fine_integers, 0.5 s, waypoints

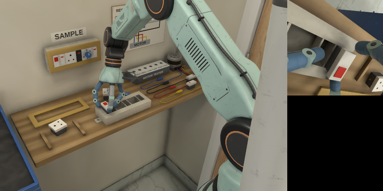R 497 -88 902, -16 35 -92, 23 92 31, 54, tips 0 -25 143, 35 20 147, -35 20 147. Base. Camera -56 456 1470, 49 -67 -56, -79 -61 5
49729,-8797,90233,-2942,-28817,-5027,5433,0,-2526,14272,3466,2009,14662,-3472,2023,14674,0,0,0

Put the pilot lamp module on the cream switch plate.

49688,-9020,90276,-2959,-28718,-5103,7237,0,-5604,14829,3369,1970,14656,-3314,1940,14678,-44,27,-1
